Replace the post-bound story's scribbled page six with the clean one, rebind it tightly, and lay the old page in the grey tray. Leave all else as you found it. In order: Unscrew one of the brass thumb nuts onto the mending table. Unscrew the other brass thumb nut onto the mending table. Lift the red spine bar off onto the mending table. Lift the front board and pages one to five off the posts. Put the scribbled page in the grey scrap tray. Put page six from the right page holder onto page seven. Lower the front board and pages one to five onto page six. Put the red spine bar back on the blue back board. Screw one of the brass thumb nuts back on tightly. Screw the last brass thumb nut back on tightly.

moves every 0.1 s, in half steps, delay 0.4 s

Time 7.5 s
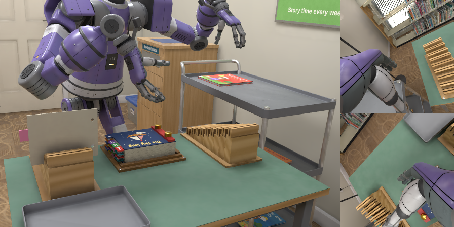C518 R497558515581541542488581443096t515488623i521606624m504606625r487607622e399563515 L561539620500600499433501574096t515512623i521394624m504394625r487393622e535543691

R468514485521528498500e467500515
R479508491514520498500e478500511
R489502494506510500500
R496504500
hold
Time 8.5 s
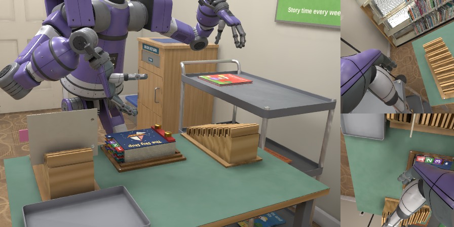C518 R479567503597526498474597500096t515488623i521606624m504606625r487607622e378566525 L561539620500600499433501574096t515512623i521394624m504394625r487393622e535543691

Li495500500m502555456r502562465
Lm502535456r503548448
Lm501512473r502520457
Lm501503492r501504480
Lm500501495r500501493
Lr500501495
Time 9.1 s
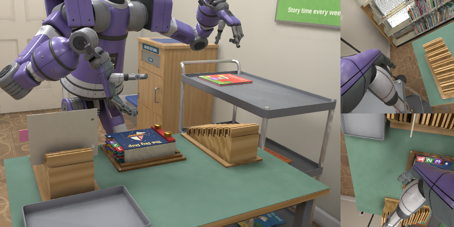C518 R479567503597526498474597500096t515488623i521606624m504606625r487607622e378566525 L561539620500600499433501574074t515512623i516395624m505451594r488450602e535543691

L500502500
L501508497501498502500
L501516491500498504500e501510493
L501524487500498506500e502520488
L500534483500496506500e500526483
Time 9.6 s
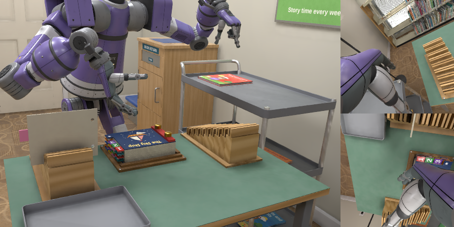C518 R479567503597526498474597500096t515488623i521606624m504606625r487607622e378566525 L561539620500600499433501574071t515512623i515396624m506456575r490460567e535543691

L497542475501494508500e501530480
L494550468500494511500e500536474
L492554460500496511500e500538468
L487560451500498511500e500542461
L479562442502498510500e503542454
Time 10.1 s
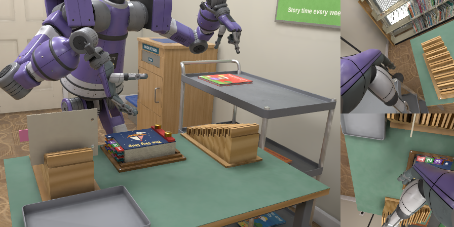C518 R479567503597526498474597500096t515488623i521606624m504606625r487607622e378566525 L561546617495600499431497572071t515512623i515396624m506456574r490460566e535547688

L469562433502500510500e504544447
L461558425501502508500e502542441
L453554422501504508500e500540435
L445548417501508504500e500536431
L438542415501510502500
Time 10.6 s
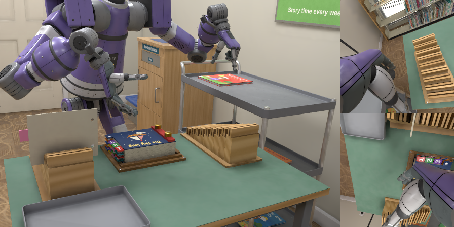C518 R479567503597526498474597500096t515488623i521606624m504606625r487607622e378566525 L557561604485599500430489570071t515512623i515396624m506456574r490460566e536557679

L431536414500512500500
L428528417499512496500e500520425
L422522419498514494500e500514425
L423514427497514493500e499508427
L424510436498514490500e496504431
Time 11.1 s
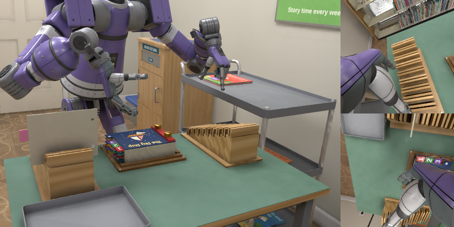C518 R479567503597526498474597500096t515488623i521606624m504606625r487607622e378566525 L542574582480598503435485574071t515512623i515396624m506456574r490460566e537567661

L426508444497516488500e495502435
L433504451496514489500e497498443
R500500500 L439502460494512490500e497496449
L446500468494512490500e495494457
L455500475496510491500e497496465
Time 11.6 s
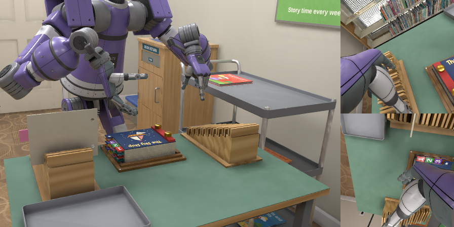C518 R479567503597526498474597500096t515488623i521606624m504606625r487607622e378566525 L524579563487599504443489581071t515512623i515396624m506456574r490460566e536570640

L467500481497508493500e498494473
L476500488499506496500e498496484
L487500494497504499500e499498492
L495500498
hold
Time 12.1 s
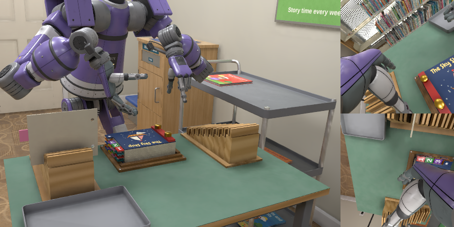C518 R479567503597526498474597500096t515488623i521606624m504606625r487607622e378566524 L508579552499600501453498588071t515512623i515396624m506456574r490460566e535569627

hold
hold
Lt500498501i500502501
Lt500493501i500508501
Lt500488501i500512501
Lt500486501i500512497
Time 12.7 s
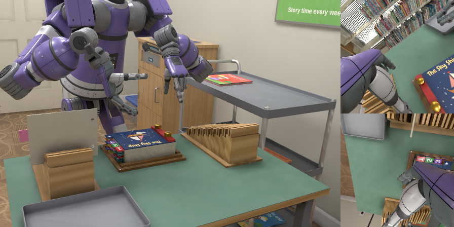C518 R479567503597526498474597500096t515488623i521606624m504606625r487607622e378566524 L505579551500600500455500589071t515512623i515396624m506456574r490460566e535569624

Li500511491
Li500511484
Lt500499497i501511485
Lt500496493i501510491
Lt500490486i500503497
Lt500489484i500504500
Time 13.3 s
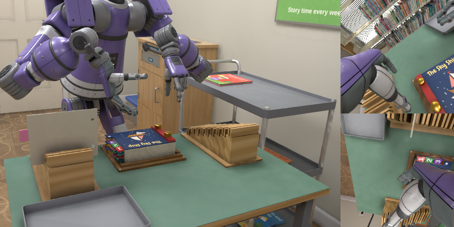C518 R479567503597526498474597500096t515488623i521606624m504606625r487607622e378566524 L505579551500600500455500589047t515497626i515413622m506456574r490460566e535569624

Lt500490488i500503500
Lt501493496i500501500
Lt500496500i501507498m500500499
R497504499501500502500t500504501i500497501m500496500r500496500 L498502501502506499500t501498499i500501500m501500500
R487516499500502504500t500509501i500491501m500491500r500491500 L494508502502528499500t500497498i500505499m500500499
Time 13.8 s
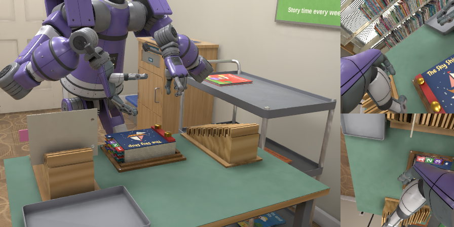C518 R479567503597526498474597500096t515488623i521606624m504606625r487607622e378566524 L505579551500600500455500589030t516486612i516425608m506456574r490460566e535569624

R476530499500504506500t500511501i500489501m500488500r500488500 L493514505500552500500t500501499i499497501m500500501
R467540498501504508500t500513500i500488500m500488500r500488500 L490518506501572502500t500500499i500498500
R461546499501504513500t500512500i500489500m500488500r500488500 L486520508501586502500t501499500
R458550497501504513500t500512500i500489500m500488500r500488500 L486520508500592504500
R461550499500504511500t500513500i500489500m500488500r500488500 L486520508500590504500t500499500
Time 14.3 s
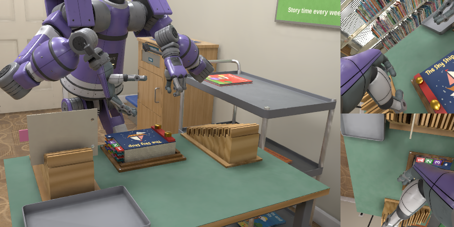C518 R477569502596527498473596501095t515492624i521602625m504602625r488602622e377566525 L505580551500600501463499593020t516479607i517431607m507456574r490460566e536568626

R458550497501504513500t500513500i500489500m500488500r500488500 L487522505499590503500
R460548497501504513500t500511500i500488500m500488500r500488500 L487520505501588502500
R463552500500504511500t500509500i500489500m500489500r500490500 L488520507501588502500
R465554503500504511500t500502500i500494500m500495500r500495500 L485520506501590502500
R471556507502504510500t500502500i500496500m500497500r500497500e487514531 L486522508501590502500
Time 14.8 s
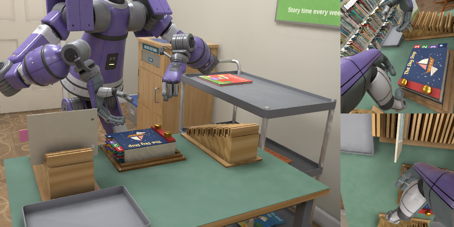C518 R467581502593536494464593502057t515511624i521583626m504583625r488583622e368565531 L501585553500600501537499593020t517477607i517429607m506456575r490460566e543563637

R474558510501504508500e502536547 L486522508501592502500
R477560513501504508500t501510498i500493498m500496499e511550558 L487520505501592502500
R480556515500504506500t500503500i500500499m500499500e508542553 L487520505501590502500
R483548511500504506500i500502500e509532544 L485520506500592500500
R488534507i500503501e512526534 L485520506500592500500e480476428
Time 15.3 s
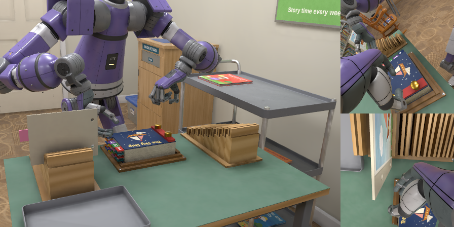C518 R457595502589545492455589504033t515522624i521569626m504570625r488570622e362566538 L498591555500600501593499536020t517478606i517429607m506456575r490460566e543559628

R495514504e507514519 L487520505500588500500e491450430
R499506503 L490524506500588500500e493434429
L495530504501588502500e487432430
L499534503501584502500e475452437
L501530502500568500500e475472454
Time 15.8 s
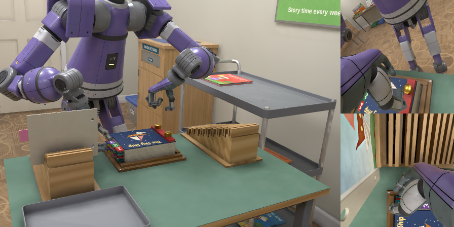C518 R452609505586550489451587506027t515526624i521568625m504568625r488569622e364576550 L494596557500600500589500453020t517478606i517429607m506456575r490460566e538556609

L500522500500550500500e479474465
L500512500500524500500e491484482
hold
hold
hold
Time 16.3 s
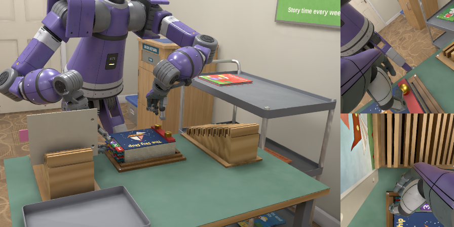C518 R452610505586550489450587506027t515526624i521568625m504568625r488569622e364576551 L492604558500600500531500405020t517478606i517429607m506456575r490460566e534542593

hold
L499504498
L497508497
L497512499
L500512500
L500512500
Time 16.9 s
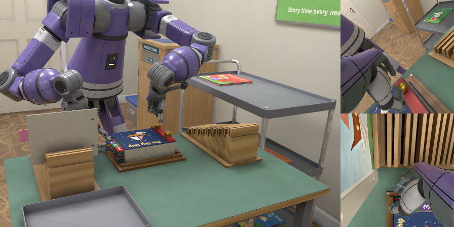C518 R452610505586550489450587506027t515526624i521568625m504568625r488569622e364576551 L492606558500600500521500402020t517478606i517429607m506456575r490460566e533540590

L500512500
L500512500
L500510500
L500508500
L500508500
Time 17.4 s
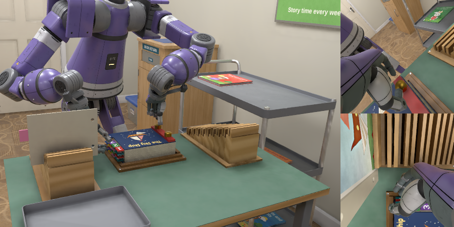C518 R452610505586550489450587506027t515526624i521568625m504568625r488569622e364576551 L492609557500600500521500402020t517478606i517429607m506456575r490460566e532542590

L500508500
L500508500
L500506500
L500504500
L500504500
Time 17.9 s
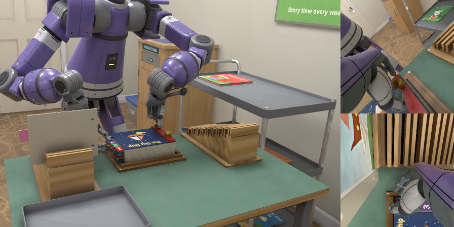C518 R452610505586550489450587506027t515526624i521568625m504568625r488569622e364576551 L492611557500600500521500402020t517478606i517429607m506456575r490460566e531543590

L500504500
L500504500
L500506500
L500506500
L500504500
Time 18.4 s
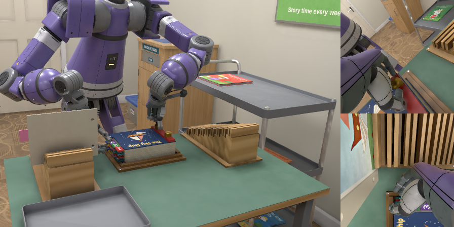C518 R452610505586550489450587506027t515526624i521568625m504568625r488569622e364576551 L492613557500600500521500402020t517478606i517429607m506456575r490460566e531544590

L500504500
L500504500
L500504500
L500504500
L500506500
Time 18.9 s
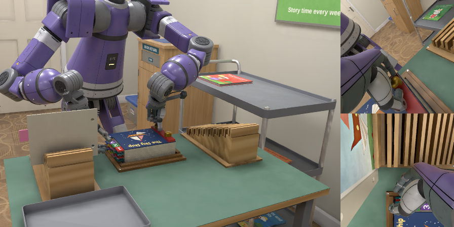C518 R452610505586550489450587506027t515526624i521568625m504568625r488569622e364576551 L492614557500600500521500402020t517478606i517429607m506456575r490460566e530545590

L500506500
L500500500
hold
hold
hold
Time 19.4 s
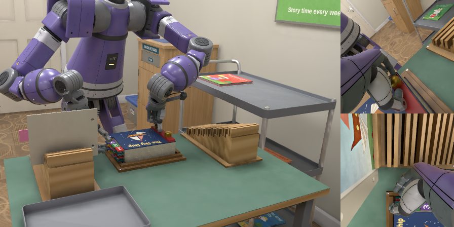C518 R452609505586550489450587506027t515526624i521568625m504568625r488569622e364576551 L492615557500600500521500402020t517478606i517429607m506456574r490460566e530545590

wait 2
L497498499499502503500t500498500i500502500
L497496499t500495500i500504500
Li500505500
L500498500t501497500i501504500
Lt501498500i501504500
L500498500500498500500i501504500
L500500500500484500500t500502500i500504501
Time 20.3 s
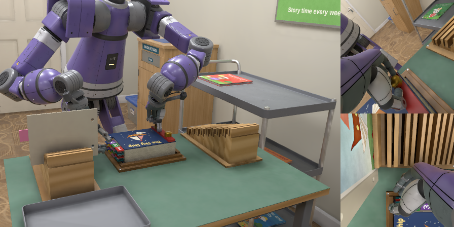C518 R452610505586550489450587506027t515526624i521568625m504568625r488569622e364576551 L492615557499600500520500402018t517476606i517430607m506456575r490460566e530545590

L500500500500470500500t500493497i501508497m500500498r500499499
L501500497500458500500t502482492i503516490m500500497r500500497
L501500497500450500500t503474487i505522484m500500497
L499500498500448500500m500500497r500500497
L499500498500450500500t506474486i504525483m500500497r500500497e523504530
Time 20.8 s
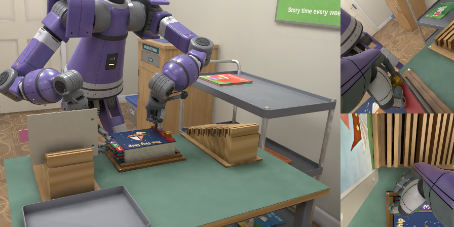C518 R452610505586550489450587506027t515526624i521568625m504568625r488569622e364576551 L492614557499600500525500403012t517473607i518435608m506456575r490460566e531545591

L497502497500448500500t508474486m500500497
L499502496500446500500m500500497r500500497
L499502498500448500500
L499502498500452500500t511474485m500500497r500499497
L499502498500468500500
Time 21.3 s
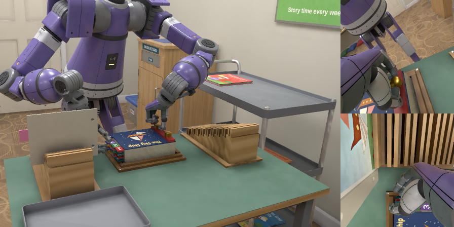C518 R452610505586550489450587506027t515526624i521568625m504568625r488569622e364576551 L492614557500600500567500425010t512471606i519436608m506456570r490460561e536548598

Lm500500497r500499498
hold
hold
L501504502500450500500t507476486i504524484m500499498r500499499e521500541
L503504501499402498500t506480489i503520488
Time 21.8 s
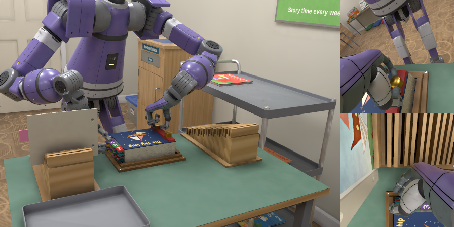C518 R452610505586550489450587506027t515526624i521568625m504568625r488569622e364576551 L492614557499600500589500455010t514471607i519436608m506456566r490459557e541550607

L503506503499384498500t503484492i502516491r500499499
L504506505500386500500t501487494i502513493r500499499
L502506506500390500500t501489495i502512495
L498506505500394500500i502511495e490548588
L498506505500396500500t501490496i502510496e462584587
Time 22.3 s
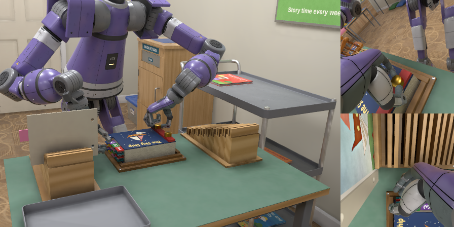C518 R452610505586550489450587506027t515526624i521568625m504568625r488569622e364576551 L492614556500600500600500500011t520471607i518436608m506455563r490458556e545550615

L498506505500394500500t501491496
L498506505499392498500i501509496
L497506503499388498500t501492497
L497506503501380497500
L496506501501378497500
